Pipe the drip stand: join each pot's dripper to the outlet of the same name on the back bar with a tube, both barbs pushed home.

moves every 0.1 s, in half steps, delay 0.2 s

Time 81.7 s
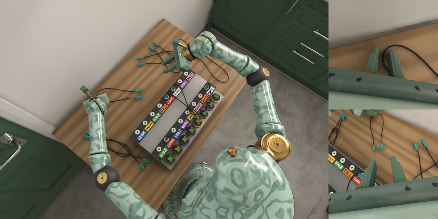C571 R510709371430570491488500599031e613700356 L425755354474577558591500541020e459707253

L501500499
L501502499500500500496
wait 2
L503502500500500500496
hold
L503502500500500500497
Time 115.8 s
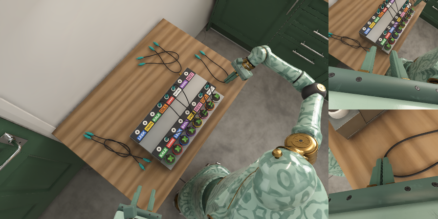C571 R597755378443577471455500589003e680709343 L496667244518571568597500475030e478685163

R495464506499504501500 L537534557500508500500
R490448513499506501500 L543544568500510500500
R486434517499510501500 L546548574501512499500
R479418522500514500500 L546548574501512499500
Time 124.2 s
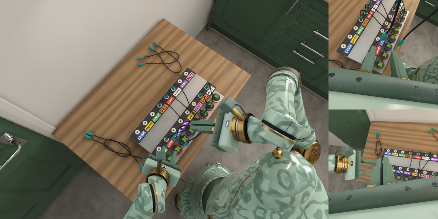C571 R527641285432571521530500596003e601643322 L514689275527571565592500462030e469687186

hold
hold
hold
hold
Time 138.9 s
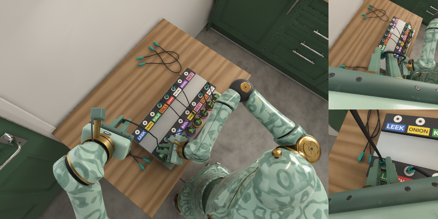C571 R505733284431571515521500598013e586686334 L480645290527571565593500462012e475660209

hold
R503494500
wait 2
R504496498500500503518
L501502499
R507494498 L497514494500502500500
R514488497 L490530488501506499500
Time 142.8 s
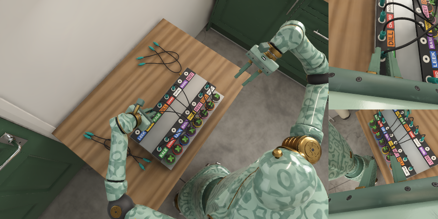C571 R581678341443570457440500580031e670683349 L499730325552571548568500427012e473704228

hold
hold
L503502500
L506504500
L504508498
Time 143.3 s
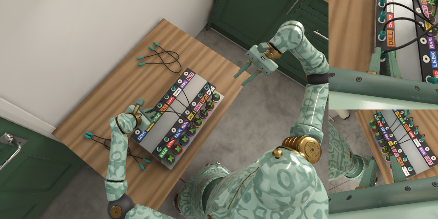C571 R581679341443570457440500580031e669683349 L499730325552571548568500427012e473704228

L501512499
L500518500
L501522501499500501500
L501530501497500503500
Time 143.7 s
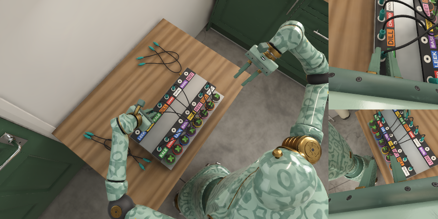C571 R581679341443570457440500580031e669683349 L499732325552570548568500426012e473705228

L501536501496500504500
L501540501
L500540503
L500534503
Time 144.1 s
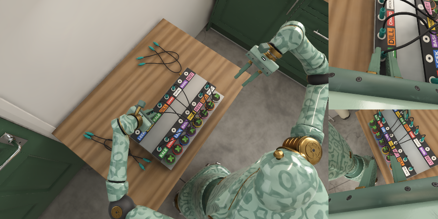C571 R581679340443570457440500580031e669683349 L500734325551571549568502427012e473706228

hold
hold
L501524501
R497500503 L501514501497500500500
L500504500499500499500
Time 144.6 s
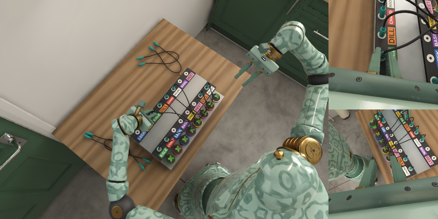C571 R581679340443570457440500580031e669683349 L500734325551571548568501426012e473706228

L500496500
L500494500
L500494500501500499500
hold
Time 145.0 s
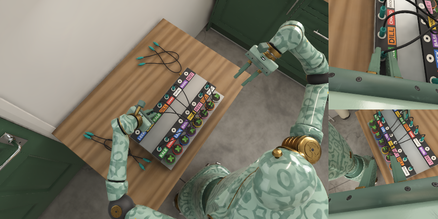C571 R581679341443570457440500580031e669683349 L500734325552571548568500426012e473706228

hold
L500496500501498499518
hold
L497494497
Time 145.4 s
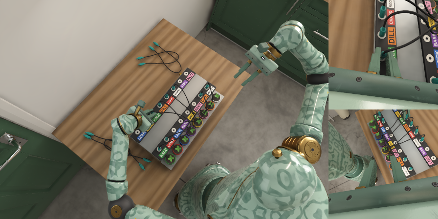C571 R581679341443570457440500580031e669683349 L499734325552571548568500427014e473706228

L493492490500500500500
L481476479
L469458468
L458436460
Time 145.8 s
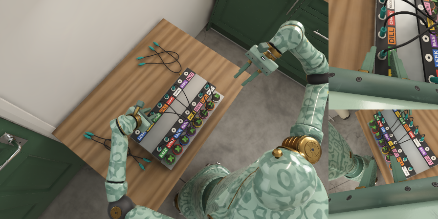C571 R581679341443570457440500580031e669683349 L498731323552570548568500427030e472705226

L452422455
L448416451
L446424449
L439450451499496501500
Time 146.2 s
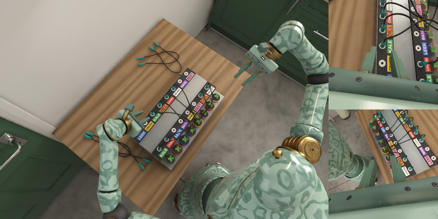C571 R581679341443570457440500580031e670683349 L488716315552570549568500427030e469697220

L431484454497490503500
L422524457497482503500
L415554459494478503490
L411568460494476503500
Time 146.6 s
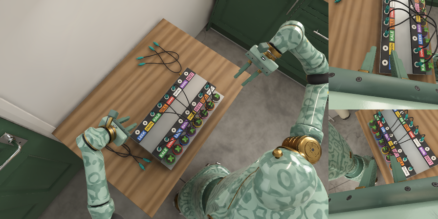C571 R581679341443570457440500580031e670683349 L474712305547571551573500432030e468694211

L413572462494474503500
L411572460496474504500
L414570460496476504500
L423570465496478504500
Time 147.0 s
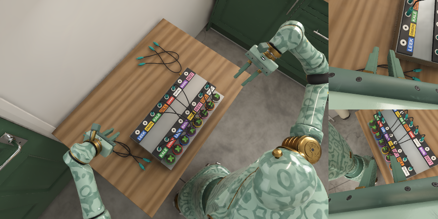C571 R581679341443570457440500580031e670683349 L455727297536574556584499446020e467699203

L437572474497480503500
L463572487499488501500
L483568498499494501500
L496552504
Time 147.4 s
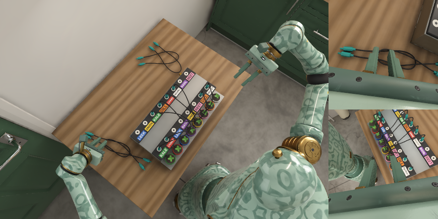C571 R581679341443570457440500580031e670683349 L442741292528576559591500457020e468704201

L502534504e500506503
L503514503
hold
hold
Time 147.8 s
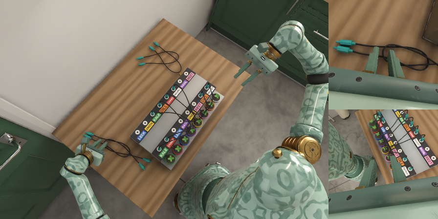C571 R581679341443570457440500580031e669683349 L441750293527576559591500458020e468706202

hold
L501500499
L501500499500498500500
L503502500500494500500
L503506503500490500500
L504508504499488499500
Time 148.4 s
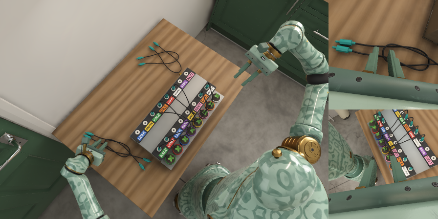C571 R581679341443570457440500580031e669683349 L441750292526576559591500459020e468706201

L504508504499488499500
L503508503500488500500
L501508501500490500500
L503508500500494500500
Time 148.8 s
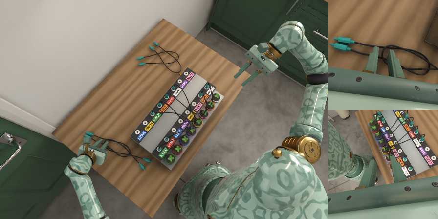C571 R581679341443570457440500580031e669683349 L442752293522577560594499467020e468707199

L503510500
L500512500
L500512500
L501512499
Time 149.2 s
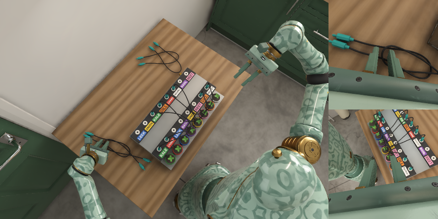C571 R581679341443570457440500580031e669683349 L443754294519577561596500470020e469708198

L501510499
L501498499
hold
L500500500
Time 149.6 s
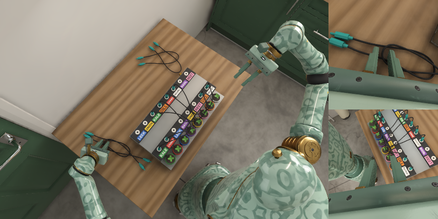C571 R581679341443570457440500580031e669683349 L442755294519576562595500470020e469709198

hold
hold
hold
hold
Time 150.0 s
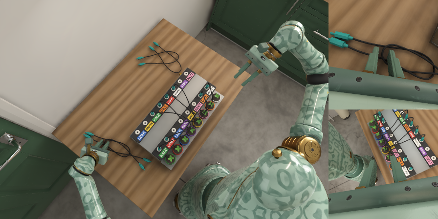C571 R581679341443570457440500580031e669683349 L443755294519577561595500470020e469709198

L500502500500500500496
hold
L501502499500500500496
hold
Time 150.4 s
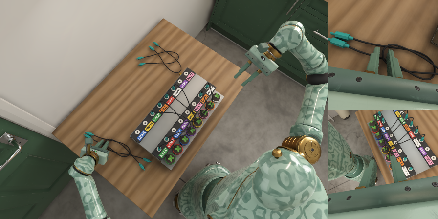C571 R581679341443570457440500580031e669683349 L442755294519577561595500470016e469709199

L501502499500500500497
hold
L501500499499500499497
hold
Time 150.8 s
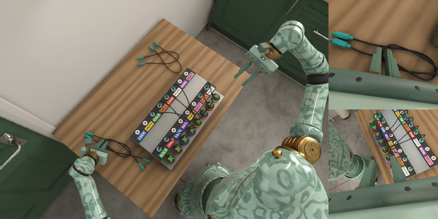C571 R581679341443570457440500580031e669683349 L442755294519576562596500470009e469709198

L503502500500500500497
hold
hold
hold
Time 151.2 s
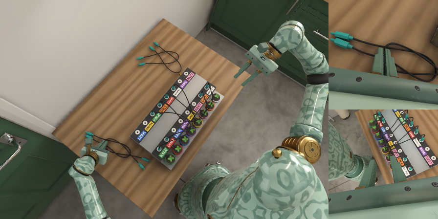C571 R581679341443570457440500580031e669683349 L442755294519576562596500471002e469709198

hold
L501500499499500499506
R504500501500502500500 L501498499
R510502507500506500500 L500494500
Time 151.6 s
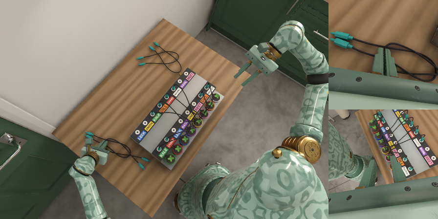C571 R581679341443570457440500580031e669683349 L442755294519577561596500471002e469709198

R519508515500514500500 L501484499
R530514526501522499500 L506472497
R535518530501526499500 L511458494500498500500
R533522529501526499500 L518444492500496500500
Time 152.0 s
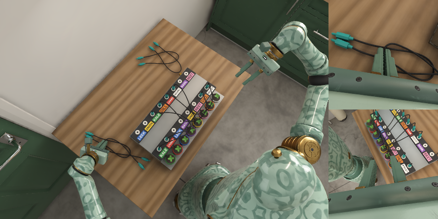C571 R585680344440570462447500585031e674685347 L443753293519577561596499471003e468708198

R519526521501522499500 L521428489501496501500
R500528508500514500500 L526414486503494500500
R487526499500508500500 L531404485501494499500
R484520493 L533398482501494499500
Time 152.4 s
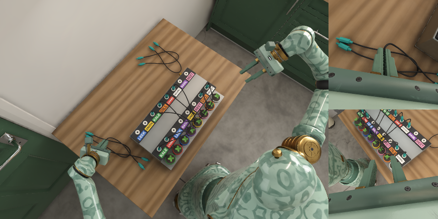C571 R589686348435570472461500592031e682687343 L447739291517576562597500474003e468702192

R489512495 L533392482501494499500
L531390485501494499500
L528390488501494499500
L527388489
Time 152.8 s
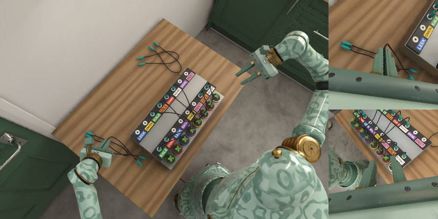C571 R586689348434571473462500593031e681688343 L453717288514576564598500479003e468695188

R501498499 L524386489500496500500
L521386489500496500500
L521386489
L521386489503498500500
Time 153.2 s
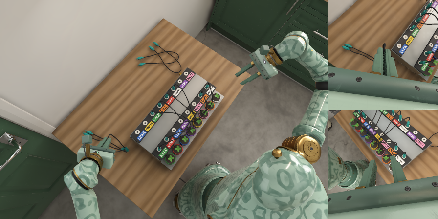C571 R586689348434571473462500593031e681688343 L458694286512575565599499483003e468687190

L521388489503496500500
L522388491
L522388491500496500500
L524390492500496500500
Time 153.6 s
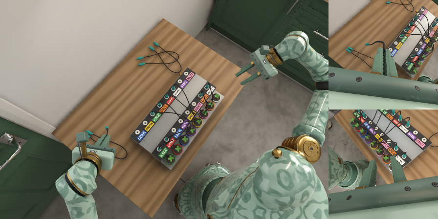C571 R586689348434571473462500593031e681688343 L462670284511574566599499485003e469677195

L528398496501496501500
L537408502501496501500
L547424511500496500500
L559440520501496499500
